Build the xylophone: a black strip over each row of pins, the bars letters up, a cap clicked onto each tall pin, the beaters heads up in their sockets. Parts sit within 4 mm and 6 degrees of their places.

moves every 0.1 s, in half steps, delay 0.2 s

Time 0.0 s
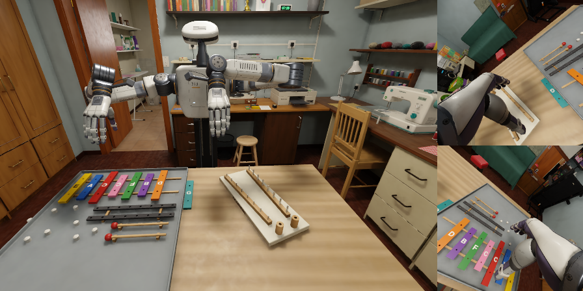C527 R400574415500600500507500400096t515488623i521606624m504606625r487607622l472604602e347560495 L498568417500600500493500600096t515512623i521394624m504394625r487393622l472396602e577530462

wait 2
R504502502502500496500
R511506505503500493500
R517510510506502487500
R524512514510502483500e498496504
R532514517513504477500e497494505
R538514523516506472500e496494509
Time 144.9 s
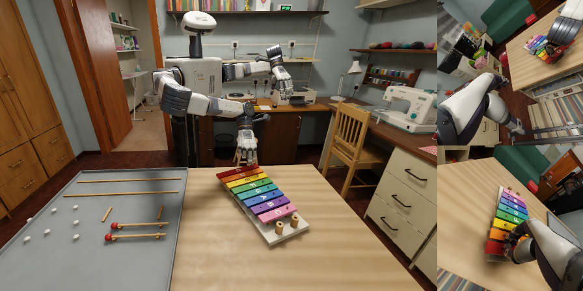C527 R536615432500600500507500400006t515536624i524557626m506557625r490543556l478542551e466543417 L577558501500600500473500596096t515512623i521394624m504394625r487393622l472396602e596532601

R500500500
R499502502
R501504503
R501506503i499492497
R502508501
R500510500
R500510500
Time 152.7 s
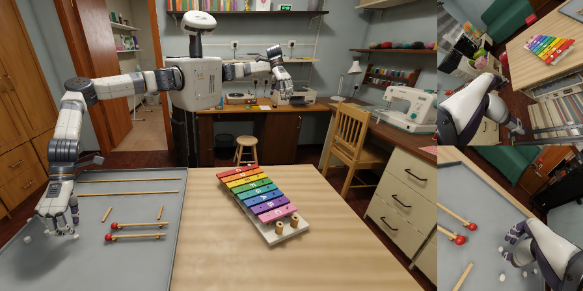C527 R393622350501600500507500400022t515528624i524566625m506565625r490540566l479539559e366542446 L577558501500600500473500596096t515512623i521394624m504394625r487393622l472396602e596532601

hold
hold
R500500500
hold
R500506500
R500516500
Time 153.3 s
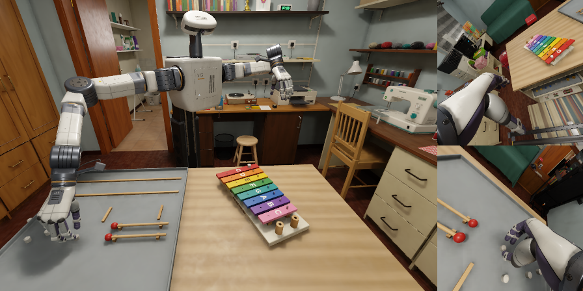C527 R393625350500600500507500400022t515528624i524566625m506565625r490540566l479539559e367542445 L577558501500600500473500596096t515512623i521394624m504394625r487393622l472396602e596532601

R500524500
R500524500
R500520500t500505500i500495500m500496500
R500514500
Ri500495500m500496500
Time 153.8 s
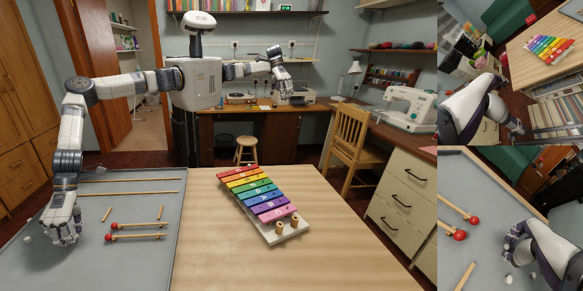C527 R393630350500600500507500400021t515529624i524565625m506565625r490540566l479539559e368542443 L577558501500600500473500596096t515512623i521394624m504394625r487393622l472396602e596532601

Rt500504500i500494500m500495500
Rt500504500
R500502500t500504500i499494500m500495500
Rt500499500i499498500m500498500
R500500500t501504499i499497499m500499499
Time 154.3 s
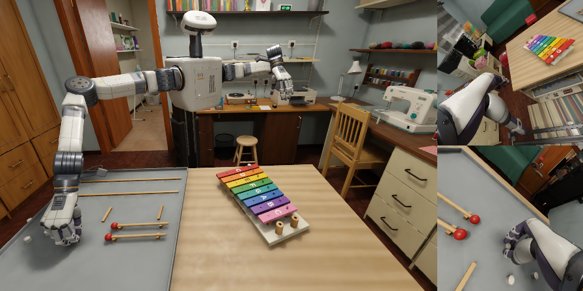C527 R393630350501600500507500400009t515534625i524558626m506559625r490540566l479539559e369542442 L577558501500600500473500596096t515512623i521394624m504394625r487393622l472396602e596532601

R499484502t501510497i499496498m500497498r500500498l500501498
R500464500t501514496i499494498m500496498r500500497l501500497
R505440503t501510497i499495498m500497498l501501497
R516424508t501507498i499496499m500497499r500500497l501501498
R541418522r500500497l500500498
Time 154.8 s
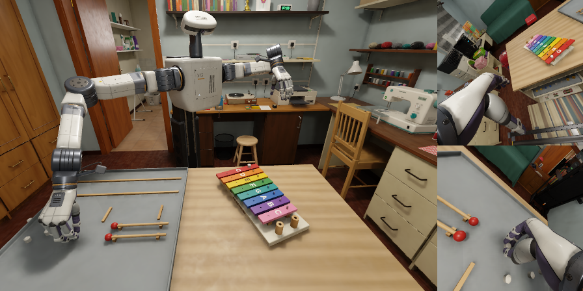C527 R393626350500600500507500400006t515536624i524557626m506558625r490540564l479539557e368542444 L577558501500600500473500596096t515512623i521394624m504394625r487393622l472396602e596532601

R569422533r500500497l500500498e482510529
R589438545i499495498m500496498r500500497l500500498
R600458550t501509497r500500497l500501498
R608476556t501510497i499494498m500495498l500501498
R613488556t501511496r500501498l500501498
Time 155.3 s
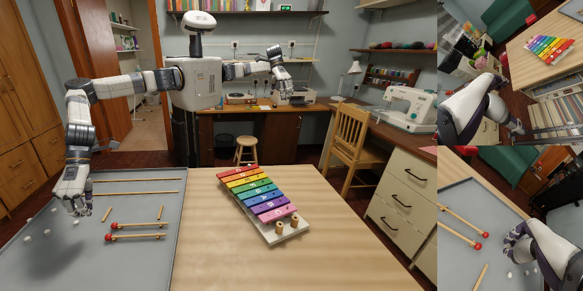C527 R407608357500600500507500400007t515535624i524557626m506558625r491540560l479540554e363543451 L577558501500600500473500596096t515512623i521394624m504394625r487393622l472396602e596532601

R613496556
R613500556l500501499e526500464
R612500558t501510497r499501499
R610500557
R611500555
